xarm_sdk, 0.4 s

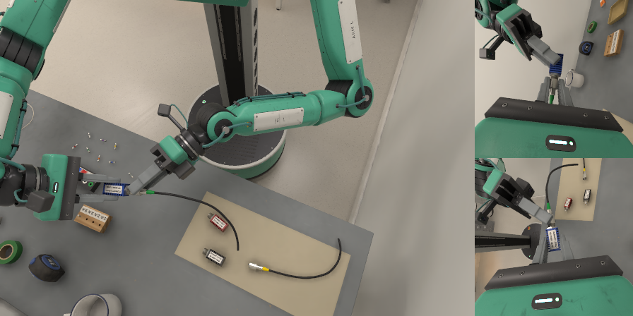R 670 -46 247, -32 53 -78, 94 10 -31, 24. L 656 5 240, 78 -61 -14, -19 -3 -98, 17. Base. Camera 769 273 766, -38 -15 -91, -22 97 -7
right.set_servo_cartesian([670.0, -46.0, 246.8, -158.2, -32.3, 83.9])
right.set_gripper_position(187)
left.set_servo_cartesian([655.7, 4.7, 240.4, -98.1, -8.0, -126.6])
left.set_gripper_position(131)
base.move(0.0, 0.0, 0.0)

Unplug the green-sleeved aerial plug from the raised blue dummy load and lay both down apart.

right.set_servo_cartesian([667.3, -45.3, 246.4, -175.3, -34.3, 93.9])
right.set_gripper_position(0)
left.set_servo_cartesian([657.3, 6.4, 241.6, -112.8, -21.5, -123.5])
left.set_gripper_position(0)
